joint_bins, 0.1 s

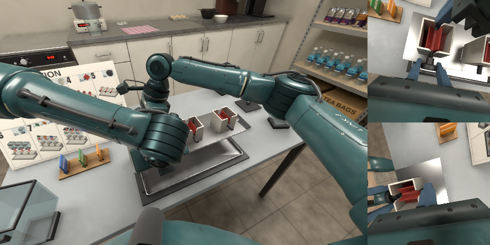R joints 84 15 -81 82 100 -84 -38, 458 36 135, -17 31 -93, 97 24 -10, 0. L joints 103 10 -102 123 72 -92 128, 363 10 132, 47 13 -87, 25 -97 0, 36. Torso joints 309. Base. Camera 110 -15 484, 73 -13 -67, -18 -98 0

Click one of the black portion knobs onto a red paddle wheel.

128 129 128 129 128 128 129 0 128 129 128 127 127 129 126 0 128 128 128 128
